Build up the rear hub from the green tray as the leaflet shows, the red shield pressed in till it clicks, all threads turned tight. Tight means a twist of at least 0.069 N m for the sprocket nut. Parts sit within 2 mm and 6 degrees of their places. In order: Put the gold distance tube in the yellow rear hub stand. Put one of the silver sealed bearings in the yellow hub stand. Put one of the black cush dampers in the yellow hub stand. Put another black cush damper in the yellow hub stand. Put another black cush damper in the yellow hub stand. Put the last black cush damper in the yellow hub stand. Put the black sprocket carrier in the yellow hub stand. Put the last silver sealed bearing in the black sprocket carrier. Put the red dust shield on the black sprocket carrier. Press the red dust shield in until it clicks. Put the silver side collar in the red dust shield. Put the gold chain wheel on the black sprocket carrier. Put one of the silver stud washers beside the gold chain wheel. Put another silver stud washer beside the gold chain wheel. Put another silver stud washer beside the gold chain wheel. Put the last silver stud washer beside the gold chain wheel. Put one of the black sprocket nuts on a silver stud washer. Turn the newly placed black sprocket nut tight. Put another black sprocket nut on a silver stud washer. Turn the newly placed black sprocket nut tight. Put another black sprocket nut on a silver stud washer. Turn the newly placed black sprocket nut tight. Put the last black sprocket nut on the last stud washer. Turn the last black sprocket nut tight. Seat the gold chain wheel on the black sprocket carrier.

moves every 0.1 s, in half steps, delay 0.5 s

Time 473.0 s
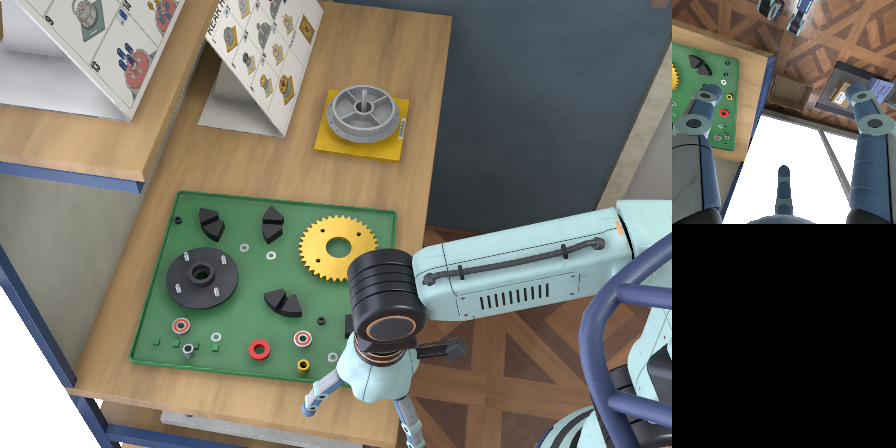C554 R516737351499600500463500407142t500418647i571541647m429541647e602663360

hold
B500499500
B501496502
B502492504
B503487505
B504483507
B504479509
B505476510
B506473511
B507471513
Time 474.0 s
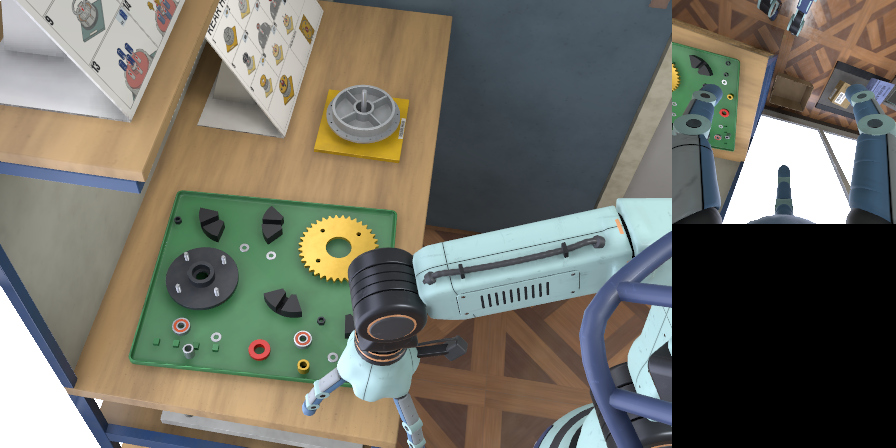C554 R516737352499600500463500407142t500418647i571541647m429541647e602663362

B508468514
B508466514
B508465515
B508463516
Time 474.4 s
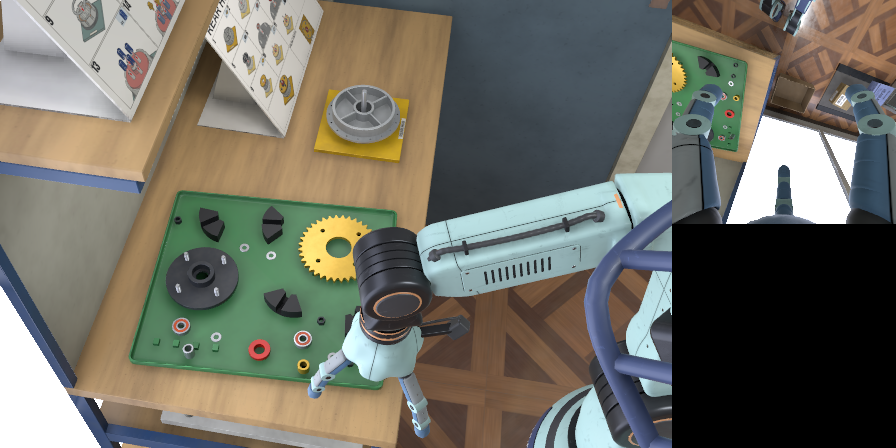C554 R518737359499600500465500406142t500418647i571541647m429541647e604663371

B509462516
B509463515
B509463516
B508464516
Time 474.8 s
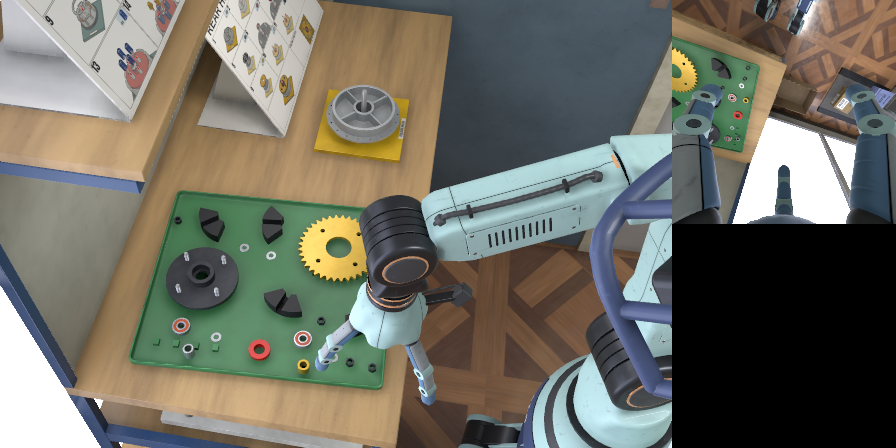C554 R520737369499600500469500405142t500418647i571541647m429541647e605663385

B508465515
B507467514
B507469513
B507471512
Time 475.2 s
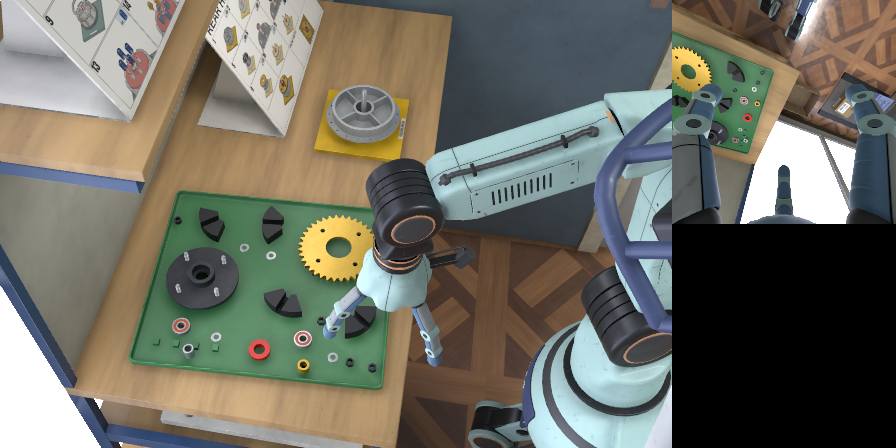C554 R522737382499600500474500403142t500418647i571541647m429541647e606663402

B506475510
B505478509
B504482508
B503486507
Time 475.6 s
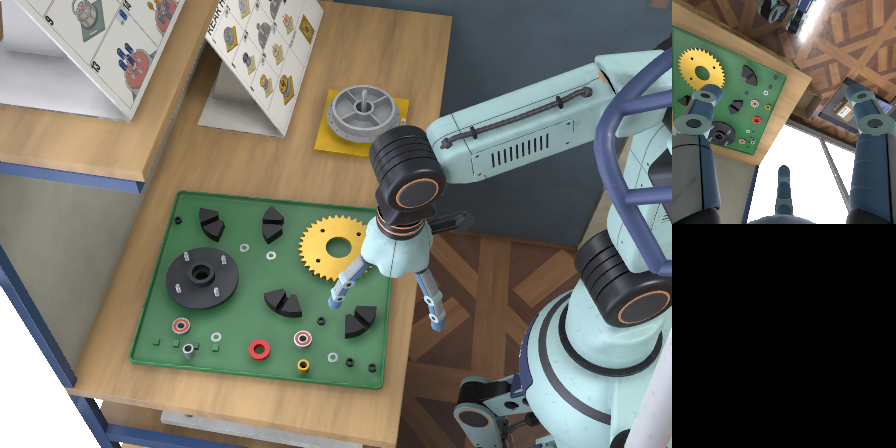C554 R523737394499600500479499402142t500418647i571541647m429541647e607663417

B502489505
B501493503
hold
hold
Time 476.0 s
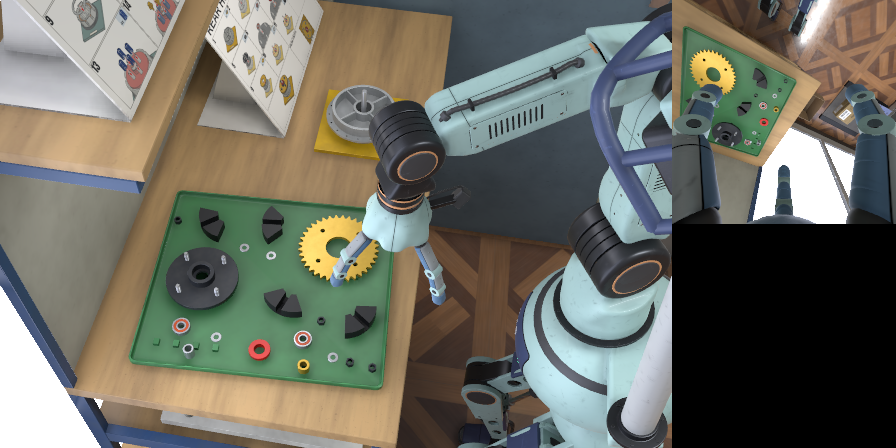C554 R523737403499600500482499402142t500418647i571541647m429541647e606663429

hold
hold
hold
hold
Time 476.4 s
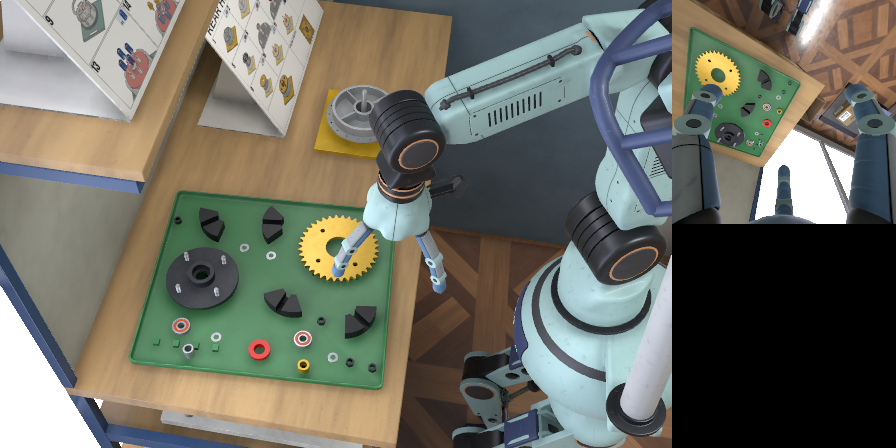C554 R524737407499600499483499401142t500418647i571541647m429541647e606663434

hold
Rt500505500i495497500m505497500
R497500500t500512500i490494500m510494500
R496500498i490494500m510494500
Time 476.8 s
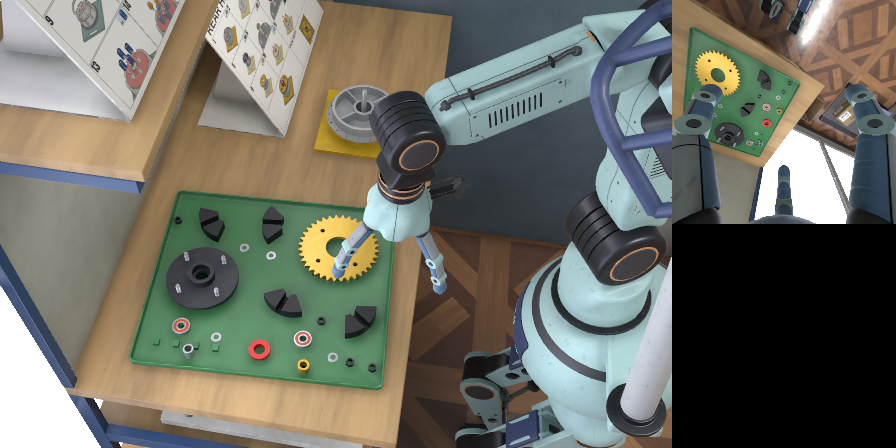C554 R524737407499600500483500401142t500418647i571541647m429541647e606663434

R493502498t500510499i491495499m509495499
R492504499t500507500i491495500m509495500
R490508498t500506500i490495500m510495500
R487514498500498500500t500505500i490494500m510494500
R486518496t500506500i490494500m510494500
